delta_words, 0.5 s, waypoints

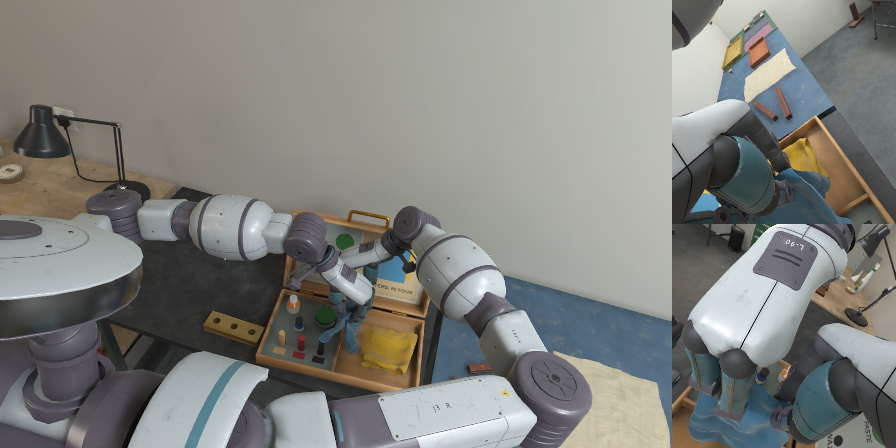R 115 906 757, -3 100 -8, -98 -1 22, 0, tips 22 44 153, 29 64 155, 6 59 153. L 102 906 685, 2 100 8, -98 0 22, 0, tips 20 -47 153, 29 -67 154, 4 -63 156. Base. Camera 1096, 5 67 74, 100 -8 0

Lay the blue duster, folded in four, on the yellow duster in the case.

R right 76 down 96 near 15 tipaway 0t503531488i500477490m501493496 L right 75 down 97 near 18 tipaway 0t505471488i500517493m502512493 B500500500
